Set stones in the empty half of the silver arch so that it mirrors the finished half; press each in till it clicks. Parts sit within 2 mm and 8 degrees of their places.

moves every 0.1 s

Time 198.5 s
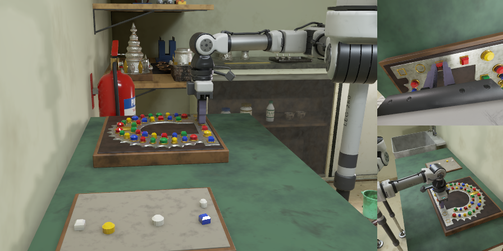C516 R511575534500600500513500401015e599515551

R500506500
R500506499
R500508499
R500509499
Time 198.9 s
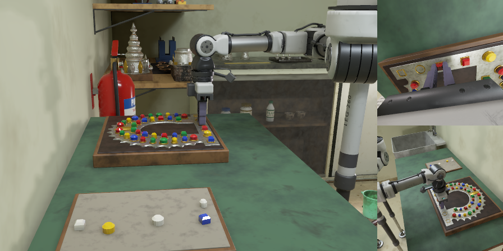C516 R511575534499600501513501401015e599515551

R500509499
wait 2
R499505499
R499502499499500500510e501498500
R499501499499500500507
hold
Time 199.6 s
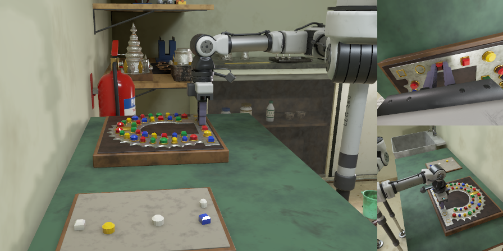C516 R511575534500600500513500401023e599515551

hold
hold
hold
hold
hold
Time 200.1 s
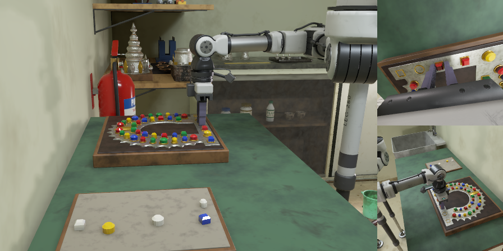C516 R511575534500600500513500401022e599515551

R500492500
R499484497500500500505
R495481483
R490483468e483488501
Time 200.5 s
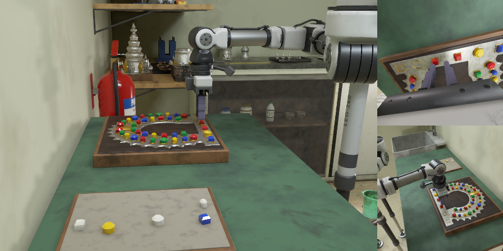C516 R510569529500600500513500401022e598513551

R485490455500499500500e472490501
R482496449e466495501
R482499446500499500500e462497500
R483499446e458495497
